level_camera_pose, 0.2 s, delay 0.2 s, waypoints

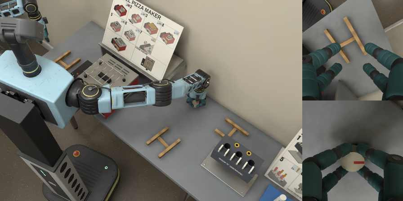R 247 1356 865, 0 100 0, 99 0 -17, 5, tips 21 -8 127, 19 13 130, -19 13 129, -19 -13 130. L -567 1156 1151, 0 100 0, -31 0 95, 34, tips 19 25 131, 19 -25 131, -19 -25 131, -19 25 131. Base. Camera 2237, 0 84 54, 100 -1 0
R562839466500600500599500483005t500500500i500500500m500500500r500500500 L358789538500600500469500595034t500500500i500500500m500500500r500500500 B500500500

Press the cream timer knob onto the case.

R562825466500600500599500484000t497522486i500458465m500459465r500544461 L358789538500600500470500595035r500500501 B500499501
